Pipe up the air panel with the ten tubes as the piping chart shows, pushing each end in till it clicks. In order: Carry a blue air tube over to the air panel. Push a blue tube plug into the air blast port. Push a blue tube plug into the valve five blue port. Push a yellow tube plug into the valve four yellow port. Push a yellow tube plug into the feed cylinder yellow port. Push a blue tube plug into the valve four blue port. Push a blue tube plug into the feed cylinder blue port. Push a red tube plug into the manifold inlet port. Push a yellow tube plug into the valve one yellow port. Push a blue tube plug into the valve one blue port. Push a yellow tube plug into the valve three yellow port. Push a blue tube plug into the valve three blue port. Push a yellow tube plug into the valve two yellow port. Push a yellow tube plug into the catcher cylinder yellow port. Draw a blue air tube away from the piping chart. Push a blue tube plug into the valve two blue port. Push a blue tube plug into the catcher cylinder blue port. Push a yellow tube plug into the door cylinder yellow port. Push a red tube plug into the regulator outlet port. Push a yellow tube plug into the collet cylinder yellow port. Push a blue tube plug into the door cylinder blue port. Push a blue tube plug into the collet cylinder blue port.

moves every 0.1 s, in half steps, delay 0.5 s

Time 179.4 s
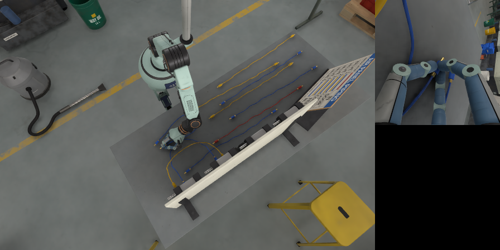C568 R439809339429558461433460562006t500491644i508504644m491512646e470698405

R501480502
R503466503t500505498i501501501m504492497
R505456502
R505452502
R505456502
R503472501
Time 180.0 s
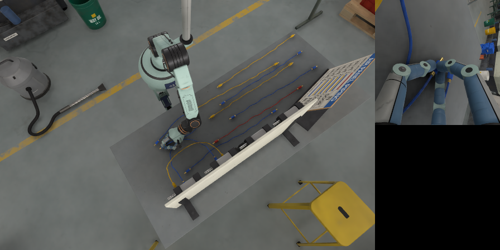C568 R439808339429559461433460562005t500489645i506503643m492511646e469697405

hold
R500500500
hold
R499498504t500506497i501499500
R493482522500492500500
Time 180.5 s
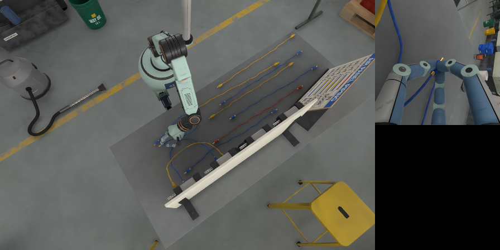C568 R440797340429559461433460562006t500488645i507503644m491511647e467690411

R491466539500480500500i498500499m504491497
R501454551497472499500t500503498i501502500m501493498
R518454551497470499500
R535460541499470498500t500503499
R547468530499470498500m502494498
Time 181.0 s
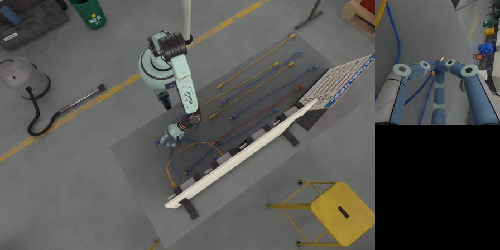C568 R440795340429559461433460562006t500488645i507503644m491511647e467689412

R552476522499468498500
R554480515499468498500
R552484509499468498500m502495498
R553488505499468498500
R551490501499468496500
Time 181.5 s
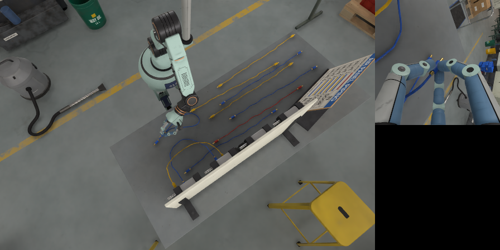C568 R443785351441559444419461544008t500487645i508504644m490510647e462675428

R552490497499468496500
R551492495499468496500
R550494493501468497500m503496498
R552496490501466497500t500505498i499499500m504495498
R551496488499466496500t500506497i497499499m505495497
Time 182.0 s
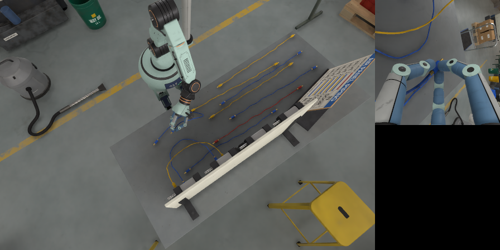C568 R458779355461558429409462519008t500487646i508505644m489510647e460669439

R548498487499468496500t500507496i496498498m506494496
R550498485501468496500t500508496i496498498m507493496
R549500483501466497500i496498498m508492495
R550500480501466497500t500508496m508491495
R551502476501468496500
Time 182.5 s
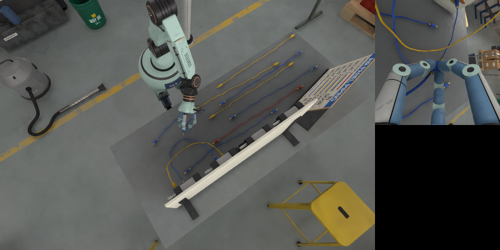C568 R473777353485559420407465491008t500488646i508505644m489510647e459667442

R550502474501468496500i498498498
R551504469501466496500
R553504464501466496500
R554508460501466497500
R556510455501466497500
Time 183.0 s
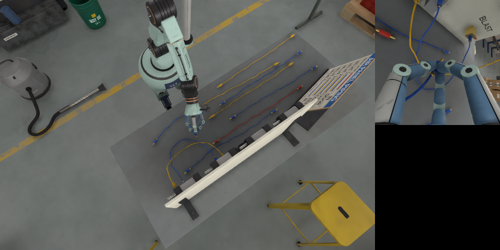C568 R487777348511559420413467463005t500489645i505503643m491511647e458668440

R556512448501468496500
R552516443501472496500
R542516449501482497500
R529512462i499498500m507492496
R516506479
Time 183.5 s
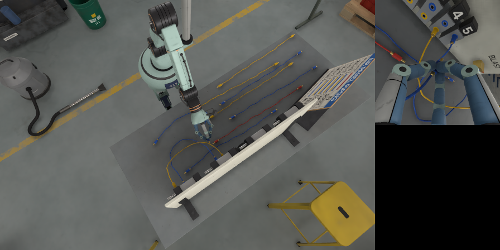C568 R502778340536559427427469439005t500489645i506503642m491511647e460672432

Rt500505497i502500501m504494497
Rt500505498
hold
hold
Rt500502499i501502501m501494499
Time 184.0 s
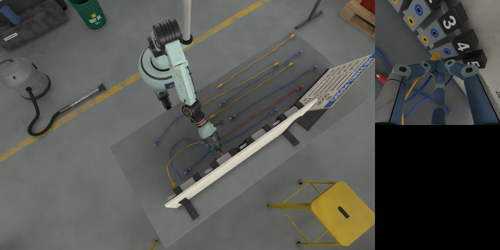C568 R514782327550559436440470426005t500489645i506503642m491511647e463680420

R499500498t500503498i500501500m502494498
R506500494497502499500m503493498
R511500488497504497500t500504498
R511502488
R507502491m503494498
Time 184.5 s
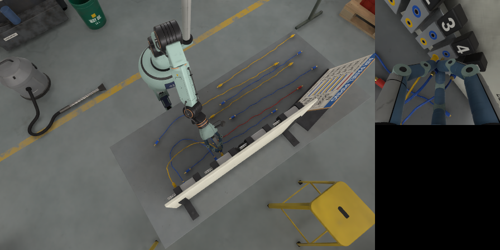C568 R515782326550558436440470426006t500489645i507503643m491511647e464681420

R504502494
R501502496
R501502496
R501502496
hold
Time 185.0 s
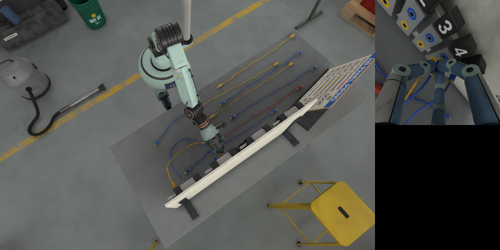C568 R517782324550557434438470427007t500489645i507504643m491511647e465682419

R501500497
R503500497
R505500496
R504500494
R504500494t500506497i498499499m505494496
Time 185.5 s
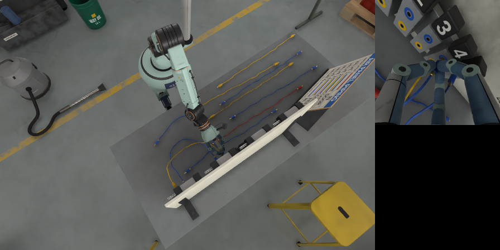C568 R517783322550557434438470427007t500489645i507504643m490511647e465683418

R504500492t500507497i497498499m507494496
R506500492t500508496i496498498m508493495
Rt500508496i496498498m509493495
Rt500509495i495497497m511492494
R503500497i494496496
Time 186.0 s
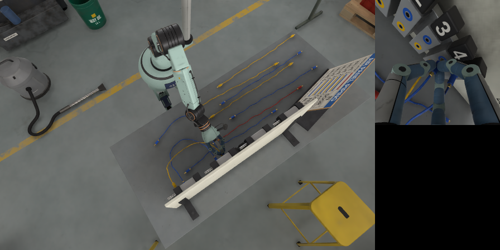C568 R518783322550557434438470427007t500489645i507504643m490510647e465683417

Rt500509495
Rt500507497i496497498m506493496
R502502499t500502499i499500500m501498499
Rt500498501i502501501m497501501
R500502500t500496501i504502501m495502501
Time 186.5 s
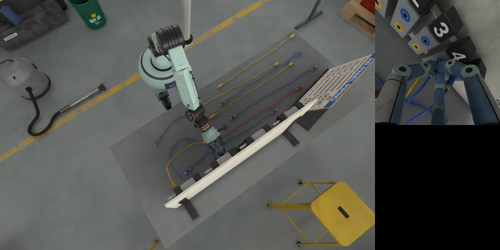C568 R518782321550557434438470427005t500490645i506503643m490510647e466684417

Rt500495500i505503500m495502500
Ri504502500
Rm496501500
Rt500498501i504502502m496499500
R502500499497500499500t500497502i505503503m497497501
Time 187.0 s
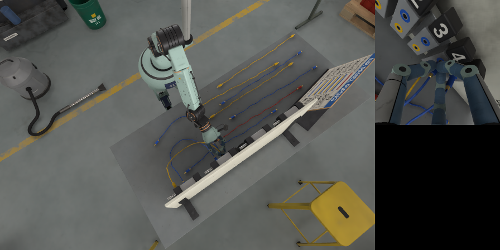C568 R518782321550557434438470427005t500489645i506503643m492512646e466684417

R501504502488500491500i505503503m498497501
R499508504478502485500t500498501i504502502m498498500
R495510504472504482500
R495508504470504481500
R495510504469504479500i501501500
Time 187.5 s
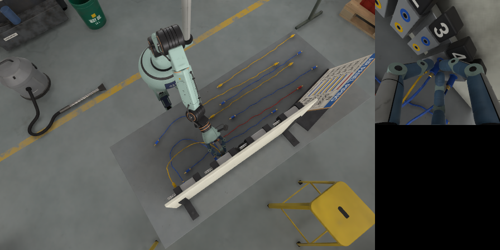C568 R518783321550556434438470427016t500484645i511506644m486513646e466684417

R497510503470504481500
R497510503472502482500
R498508505475502483500
R499506503483502489500
hold
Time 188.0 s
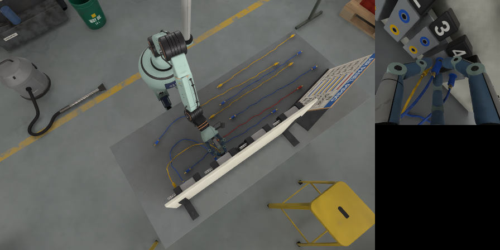C568 R518784321555533423432464436021t500482646i516509646m484510646e467688413

hold
hold
R500500500t500505500i496498500m503498500
hold
Rt500505500i496498500m503498500
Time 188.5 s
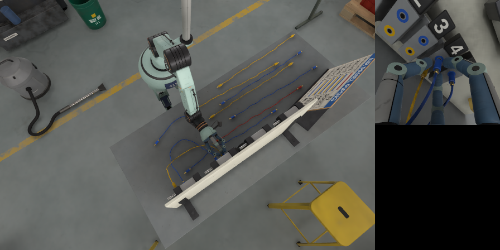C568 R517785322556511418426461445022t500481647i516509646m483510646e471698405

Rt500505500i496498500m504498500
Rt500505500i496498500m504498500
R498500501t500499500i496497500m504497500
Rt500505497i494496497m505496497
R500500500t500516491i482489488m518489488
Rt500526485i472484477m528484478
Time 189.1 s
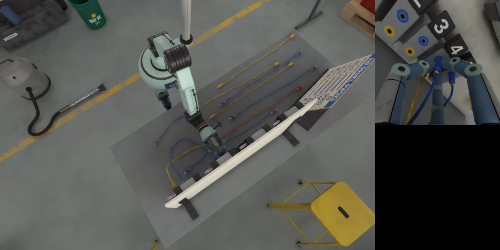C568 R517785322556510418426461445014t500486647i513508646m486508646e471699405

Rt500527483i469482474m531483475
hold
hold
hold
R500498500
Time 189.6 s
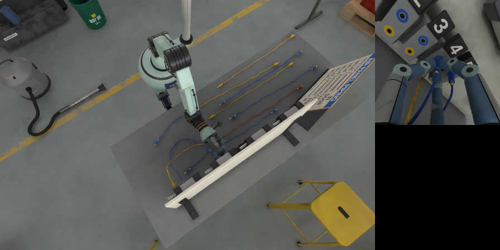C568 R517785322556510418426461445008t500488646i510506647m489506646e471699405

R503496497
R506498492
R509498488
R509498484
R511498483
R511498483
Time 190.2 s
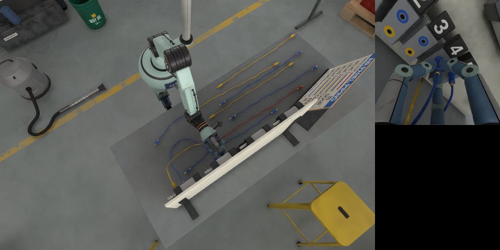C568 R517785322556510418426461445006t500490646i510506646m490506646e471699405

R509500484
hold
hold
R501498496
R497498503i470483475m529483476
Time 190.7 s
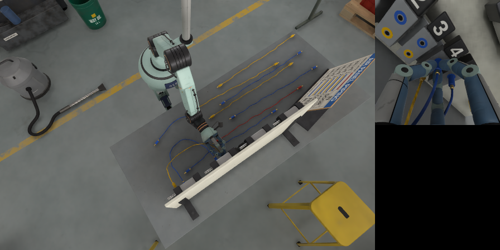C568 R519785320556511418426461445006t500490646i510506646m490506646e472699405

R497500503t500518489i477487483m523487484
Rt500504497i492495495m508495495
Rt500494500i503502500m497501500
Rt500493501i505503501m496502501
Rt500494501m496503501
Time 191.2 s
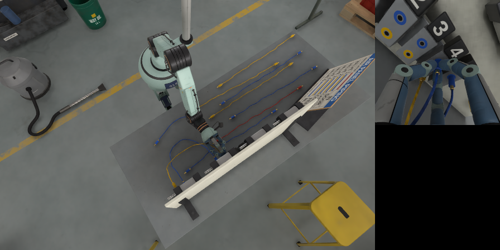C568 R519785320556511418426461445006t500490646i510506646m490506646e472699405

R497498503t500493500i507504500m493504500
R489492517t500494500m494504500
R476482534
R460470548506506504500
R445460553512512509500
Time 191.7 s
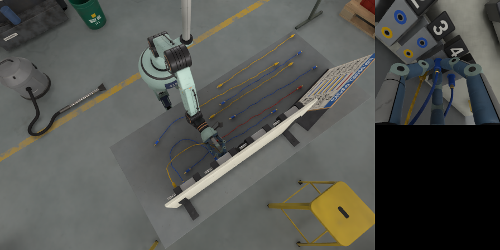C568 R518785321556510418426461445015t500484646i513508647m487507646e471699405

R437460550517518513500
R432466543522522515500
R430474537527526516500
R429480533526526514500
R430484531526528512500
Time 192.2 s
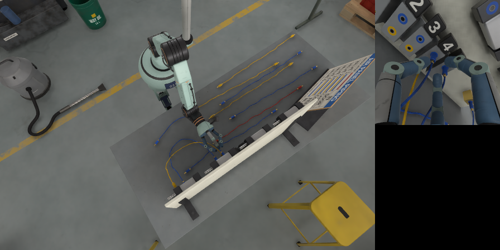C568 R511780329553514416425461446029t500477647i519511646m480511646e469693409

R431488526526530512500
R431494526525530510500
R429496527522532509500
R425500527522534507500
R425504527519536506500
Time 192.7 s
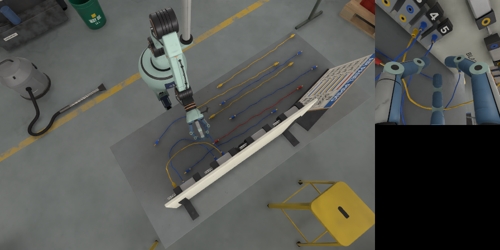C568 R492773340532537413420462454029t500477647i520511646m480512646e460674429

R422510525514536504500
R418518527511538502500
R416526527508540504500
R416532525504540505500
R417548523502538506500
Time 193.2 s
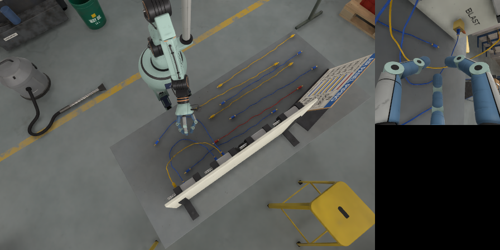C568 R472772348505556417411464471029t500477647i520511646m480512646e454666444

R420562520500538506500
R434572511498534507500
R451576505496528506500
R470566498497518503500
R485550493499510503500
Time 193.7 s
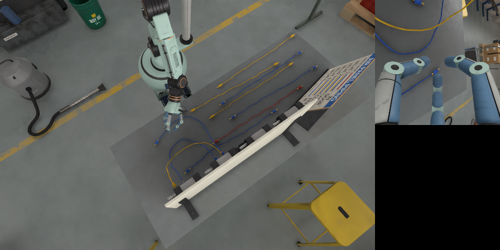C568 R450779355476562425407463500029t500477647i520511646m480512646e453665445

R494528494
hold
hold
hold
R492502488
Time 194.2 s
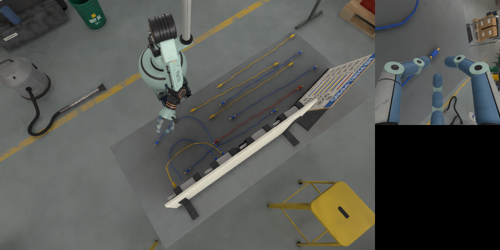C568 R435797357456559432411460522029t500477647i520511646m480512646e458676425

R481508477
R475516466500502500500
R472524463
R476532468
R483536476
R491532486
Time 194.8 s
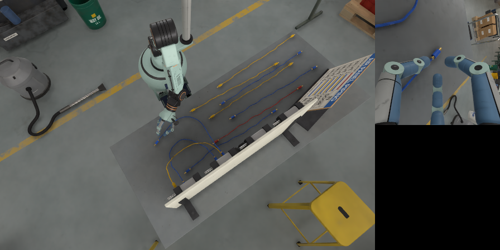C568 R434799356455559433412459523029t500477647i520511646m480512646e459679420

R496524495t500506500i495497500m505497500
R498520501t500509501i490494500m509493500
R496518501i490494500
R496516499t500496502i497498499m499496500
R496516499t500497500i496498496m501493497
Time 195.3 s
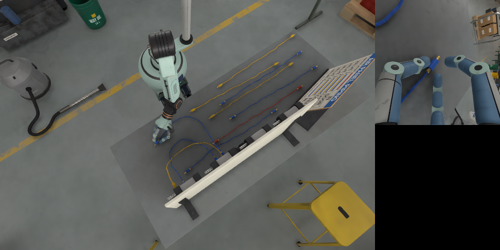C568 R428806347454559433412459524029t500477647i520511646m480512646e457686411

Rt500500498i494497494m505490494
R496512501
Rt500501501i495497498m506490496
R497508503
hold
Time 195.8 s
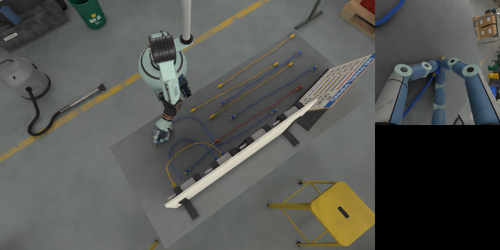C568 R428809347455558432412459524009t500491644i511506647m489513647e457688409

R496506501502502499500
hold
hold
R498502501
R498498501t500502499
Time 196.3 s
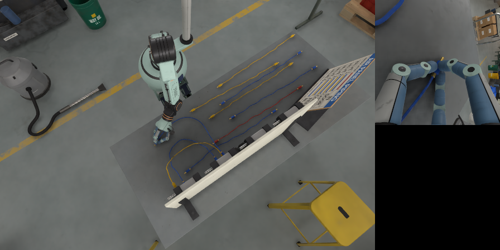C568 R428809346455558432412459524007t500491643i509505644m490512645e457688408

R498490501
R499480503t500504498i498499499
R501466504t500503499i503502502m503495498
R504456505i504502502
R504450505t500504498
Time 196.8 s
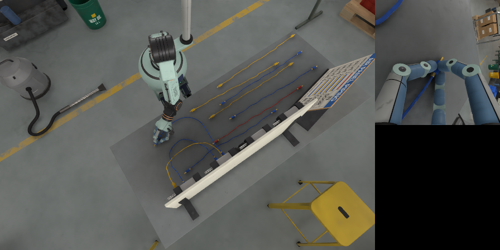C568 R428808346454558433412460525007t500490644i508504643m490511645e457688409

R504456505t500501499m500497499
R501472502
Ri500501500
Rt500502499m502497499
hold
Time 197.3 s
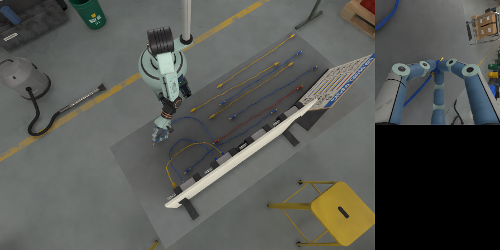C568 R428800347454559433412460525008t500488645i509505644m489510645e456682415

R502496499
R505478496497498503500
R507454491494496506500
R512434487490494508500
R516422486486490507500
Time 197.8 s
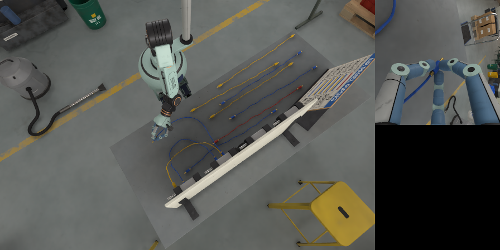C568 R428796348454559433412460525010t500487645i510506645m488510646e455678420

R520418484486484507500
R523422481487480507500
R525432481489474506500
R526442482491470503500
R526450482492468503500
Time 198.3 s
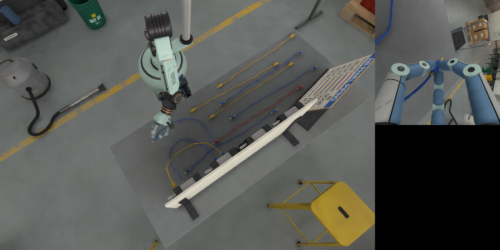C568 R430784345455553428413457524010t500487645i510506645m488510646e455674426

R526458482494470502500i499499499m503498499
R528462482496470499500t500504499i498498499m504498499
R529464481497468499500t500502500i500499500m502498499
R529468481500468500500t500503499i499499500m503497499
R529470479500468500500t500504498i498499499m504496498
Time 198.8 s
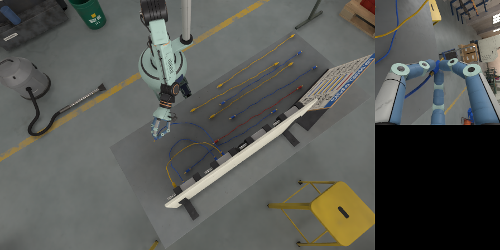C568 R437765340470543415411455508010t500487645i510506645m488510646e451667440

R529472475502466499500t500505497i497499498m505496497
R532474472504466499500t500506497i496498498m506495497
R536476468506468500500t500506497i496498498m507495496
R537478468509468501500t500507496
R538480463510468503500t500506497i499499499m505495497
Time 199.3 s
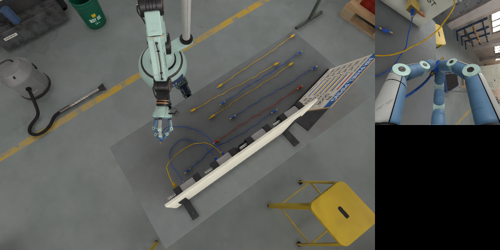C568 R445755335495540409413454484008t500488645i509504644m489511646e448664447

R539482461511470502500t500506497i498498499m506494496
R544486455511470502500i499499500m505494497
R546490450512470504500t500506497i498498499m506493496
R552496442512472504500i500499500m505494497
R554502436510474505500i499498499m506494496
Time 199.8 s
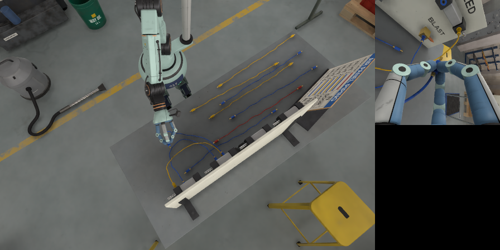C568 R455748327521545413421455457005t500490644i506503643m490512646e447664447

R551510435508480506500i500499500m505494497
R548516437506488504500i499498499m506493496
R538518446505494502500
R527516463
R514508480t500505497i501499500m504495497
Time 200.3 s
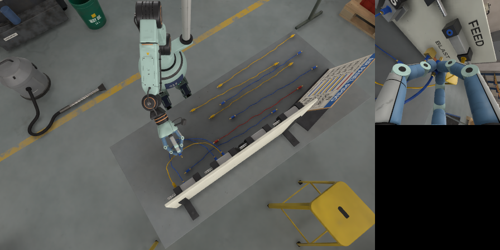C568 R468745313541554426437458434006t500490644i506503643m491512646e446668436

R504502494500502500500t500503498i503500501m502496498
hold
Rm503495498
Rt500503499i498500499
Rt500501500i500502500m500496499
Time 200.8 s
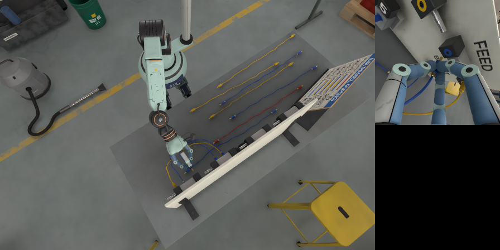C568 R478749299545559433444460427006t500490644i506503643m491512646e448677420

Ri499502500m501495499
R508494497503508503500t500502499i500501500
R514490493504516505500
R513492489503512503500
R507498489m503497499
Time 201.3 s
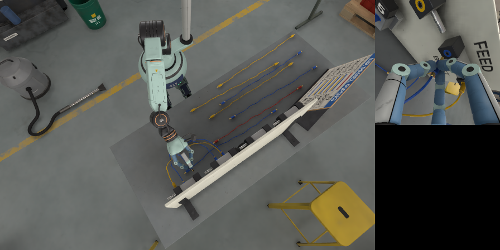C568 R479749298544559432444460428007t500489644i508503644m490512646e449677420

R501502491
R501504496
R501504497
R501502496
hold
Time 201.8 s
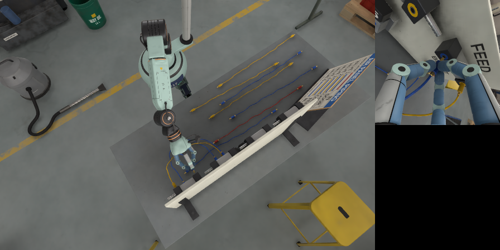C568 R481748297538561431439460431008t500489644i508505643m489511646e450677420

R501500497
R503500497
R503500497
R503500497
R504500494
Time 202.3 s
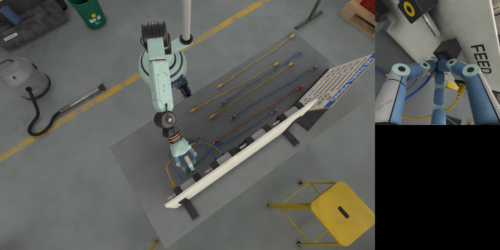C568 R481748295538561431439460431008t500489644i508505643m489511646e451678419

R504500494
R504500494t500504498i498499499m504496497
Rt500503499i499499500m504497498
Rt500500501m502495498
Rt500500501i499499500m502496499
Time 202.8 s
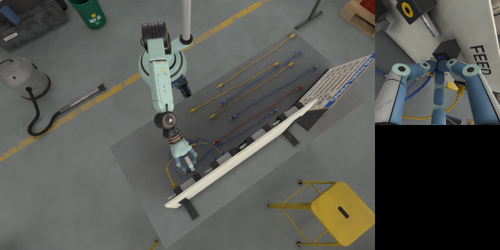C568 R482748295538561431439460431008t500489644i508505643m489511646e451679418

Rt500495503i504502503m496500502
Rt500500501i499500500m501498500
Rt500500502i501501503m499500503
Rt500502499i498499499m502498499
Rt500499500i502501501m498501501
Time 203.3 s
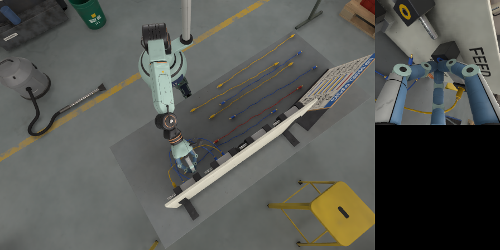C568 R482748294538561431439460431002t500491644i507504644m492506644e451679418

Rt500500501i500500501m500500501
R499500503t500492501i508504501m493505501
R489504517497500499500t500488501i511506501m489506501
R477508536t500489500m490506500
R466522554495502498500
R463540564494504496500
R471568555494504496500
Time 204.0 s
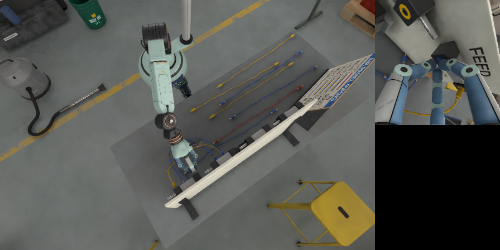C568 R482748294538561431439460431005t500489646i509505646m491505646e451679418

R481590536495504498500
R491604518497506499500
R501606504
R511606488501504502500
R518598472
